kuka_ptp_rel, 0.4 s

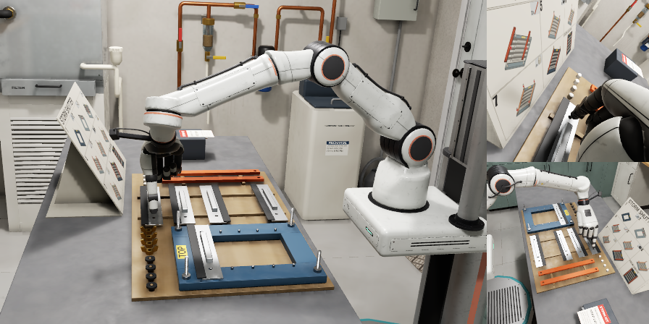R joints -9 46 65 -65 94 82, 753 -25 49, 0 0 -100, -1 -100 0, 96, tips 22 -14 176, 22 145 177, 9 62 106, -14 57 94, -31 56 84. Torso joints 475. Base. Camera 796 1361 645, -19 -92 -34, -98 18 5

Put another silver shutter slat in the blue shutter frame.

PTP_REL {A1 -0.03, A2 0.64, A3 0.34, A4 0.29, A5 -1.00, A6 1.04}
